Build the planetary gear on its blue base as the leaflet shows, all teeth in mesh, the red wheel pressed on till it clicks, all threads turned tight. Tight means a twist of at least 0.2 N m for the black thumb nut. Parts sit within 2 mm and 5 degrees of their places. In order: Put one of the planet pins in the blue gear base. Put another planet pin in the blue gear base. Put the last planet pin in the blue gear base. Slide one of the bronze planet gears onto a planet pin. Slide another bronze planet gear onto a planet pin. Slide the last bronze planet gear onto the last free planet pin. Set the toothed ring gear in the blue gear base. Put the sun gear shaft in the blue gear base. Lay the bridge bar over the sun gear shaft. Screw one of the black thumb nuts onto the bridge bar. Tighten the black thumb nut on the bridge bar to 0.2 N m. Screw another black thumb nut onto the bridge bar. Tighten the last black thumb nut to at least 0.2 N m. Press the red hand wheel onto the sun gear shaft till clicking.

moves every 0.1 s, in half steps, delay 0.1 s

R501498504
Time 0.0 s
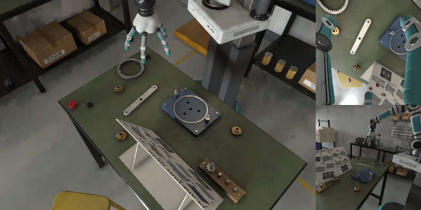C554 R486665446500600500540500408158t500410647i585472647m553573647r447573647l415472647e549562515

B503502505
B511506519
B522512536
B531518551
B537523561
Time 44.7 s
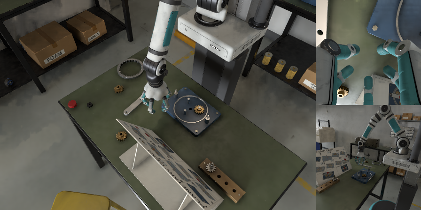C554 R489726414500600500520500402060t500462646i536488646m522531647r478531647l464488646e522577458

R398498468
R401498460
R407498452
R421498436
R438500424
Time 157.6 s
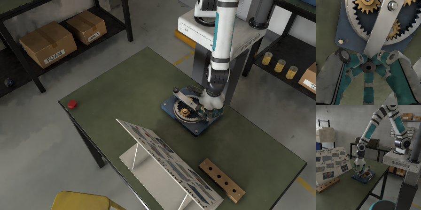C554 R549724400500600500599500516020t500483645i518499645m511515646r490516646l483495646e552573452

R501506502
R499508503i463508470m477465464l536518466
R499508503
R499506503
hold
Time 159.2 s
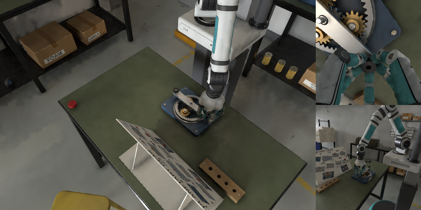C554 R549726400500600500551500414020t500482645i518496645m512514646r491516646l483496646e552575450

R499502504500606500500
R501502504500606500500m474468465r519463464l537515467
R501502504500606500500
R501502504500606500500
R501502504501606497500
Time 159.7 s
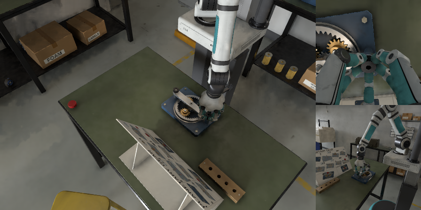C554 R549727400500600499458499409020t500482645i518496645m511514646r490515646l483495646e552575450

R501502504501606497500
R501502504500608500500
R501502502500606500500t501528481i462506470
R501502502500606500500
R501502502500606500500
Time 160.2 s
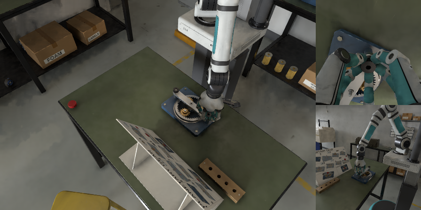C554 R549727400500600500401500485020t500482645i518496645m511514646r490515646l483495646e552575450

R501502502500606500500
R501502502500606500500
R501502502500606500500
R501502502500606500500t501528480i462505470m474469466
R500502500500604500500
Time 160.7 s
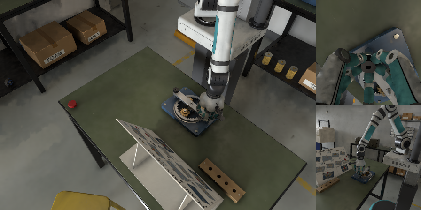C554 R549727400500600500432500573020t500482645i518496645m511514646r490515646l483495646e552575450

R498502501500590500500
R498502501498572501500t501523485i468507477m478473475r519469473l532513475
R499500503498544501500t500509495i486502493m491489492r507486492l514506492
R501500502500520500500t500499500i500499500m500499500r500499500l500501500
R499500503500508500500i500499500m500501500r500501500l500501500
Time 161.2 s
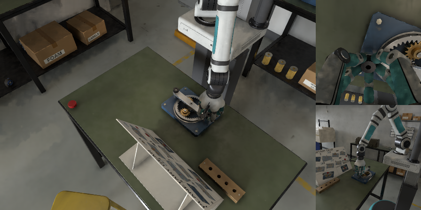C554 R549727400500600500489500599022t500481646i518496646m511515646r490516646l482494646e552575450

R499500503500506500500l500501500
R499500503500506500500t500500499i500500499m500500499r500500499l500500499
R499498503500500500500t500498499i502499499m501501499r499501499l498500499
R499498504500464500500t500496499i504498499m502503499r497502499l496499499
R499498504500422500500t500496500m502503500r497502499
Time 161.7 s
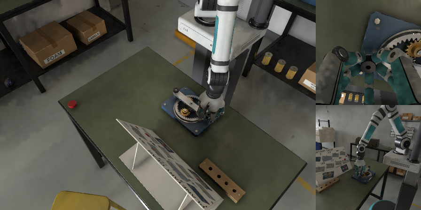C554 R549726400500600500489500599027t500479645i521495645m513517646r489519646l479494646e552575450

R501498502498400501500t500499500i502499500m501502500r498502500
R501498502498394501500t500499501i501499501m501502501l498499501
R501498502500394500500t500499501i501499501r499501501
R499498503500394500500i501499501l499499500
R499500503500394500500t500499501i501499501r499501501
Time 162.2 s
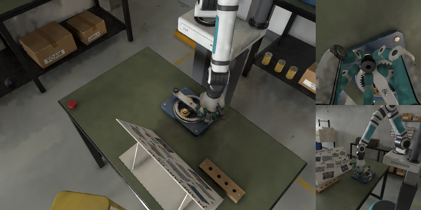C554 R549726400500600500409500541034t500475646i524493646m515520646r486521646l476493647e552575450

R499498504500394500500m500501500
R501498504500396500500r499500500
R501498502500396500500
R501500502500394500500
R499498503500394500500
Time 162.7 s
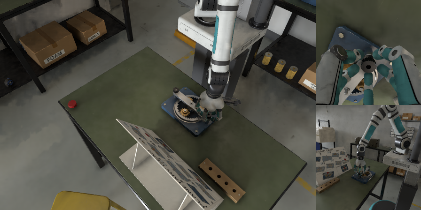C554 R549727400500600500415500447035t500474647i525492647m515521646r485521646l476493646e552575450

R499498503500394500500
R499498503500394500500
R501498502500396500500
R501498502500396500500
R501498502500394500500
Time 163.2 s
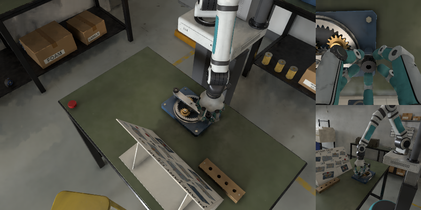C554 R549726400500600500487500401035t500474647i525492647m515521646r485521646l476493646e552575450

R499498503500394500500
R499498503500394500500
R501498502500394500500
R501498504498394501500
R501498504498396501500
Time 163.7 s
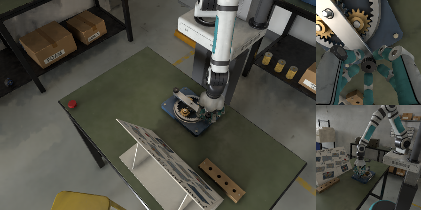C554 R549726400500600500576500435035t500474647i525492647m515521646r485521646l476493646e552575450

R499498503500396500500
R499500503500394500500
R499500503500394500500
R501498502500394500500
R501498502500394500500t500501500i499500500
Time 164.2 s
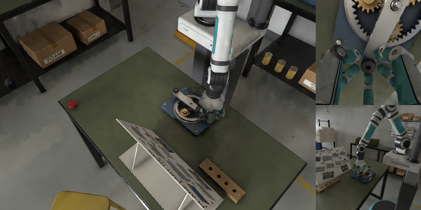C554 R549727400500600500596500528035t500474647i525492647m515521646r485521646l476493646e552575450

R499498504498394501500t500504500i496501500m498497501r502497501l503500501
R499498504498396501500t500505500i495501500m496495501r504495501l506502501
R501498502500418500500t500505500i494502500m497496500r503496500l504501500
R501498502500460500500t500505499i494502499m496495499r504495499l506502499
Rt500501499i498501499m499497499r502497499l503501499
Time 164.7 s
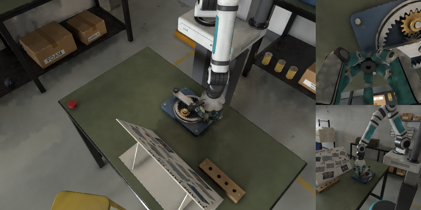C554 R549727400500600500542500591026t500479647i520494647m512517647r487517647l480493647e552575450

Rt500512493i483505489m489484489r512484489l518506490
Rt500523486i470509478m481473477r520473477l531510478
R499498503500524500500m482475478
R499496503500564500500t500521487m482476479r518475479l528510479
R499496503500594500500i472508480r517475479
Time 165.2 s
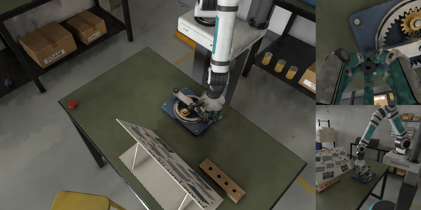C554 R549727400500600500560500580021t500481646i518495646m511515646r490515646l483494646e552575450

R499496503500604500500t500524484i468509476m480473475r519472475l531511475
R499496503500604500500t500527480i464510470m478469469r522468468l536513469
R499496503500604500500t500528479i462510468m477468467r522467466l537513467
R499496503500606500500t500528480
R499496503500606500500
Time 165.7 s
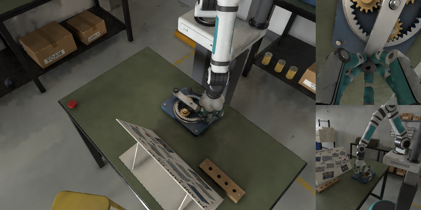C554 R549727400500600500600500505020t500482645i518495645m510515646r490516646l483494645e552575450

R499496503500604500500r522466467
R499496503500604500500
R499496503500606500500
R499496503500606500500
R499496503500604500500
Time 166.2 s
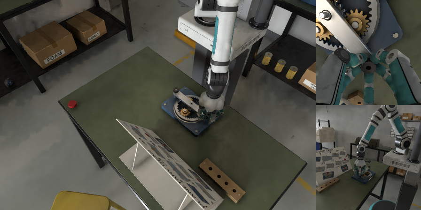C554 R549727400500600500560500420020t500482645i518495645m511515646r490516646l483494645e552575450

R499496503500604500500
R499496503500604500500
R499496503500604500500
R499496503500606500500
R499496503500606500500
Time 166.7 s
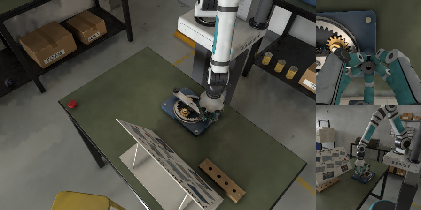C554 R549727400500600500467500406020t500482645i518495645m511515646r490515646l483494645e552575450

R499496503500604500500
R499496503500604500500i462509468r521466467l536514468
R499496503500604500500
R499496503500604500500
R499496503500606500500
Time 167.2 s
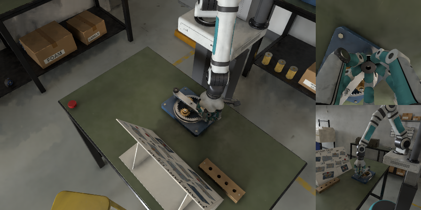C554 R549727400500600500403500474020t500482645i518495645m511514646r490515646l483494645e552575450

R499496503500606500500
R499496503500604500500
R499496503498604501500
R499496503498606501500
R499496503500606500500
